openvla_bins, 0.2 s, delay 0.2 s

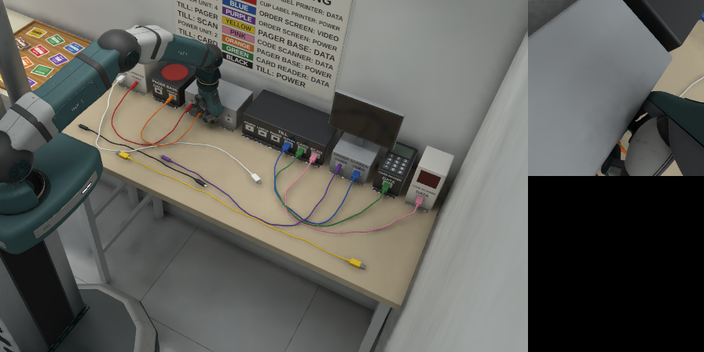R -206 -193 1726, -61 32 72, 61 77 17, 1, tips 16 35 106, 18 57 109, 7 45 62. Base. Camera 2039, 6 -67 -74

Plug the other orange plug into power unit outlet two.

128 128 128 128 128 128 43 128 126 128 128 130 127 128 128 130 128 128 128
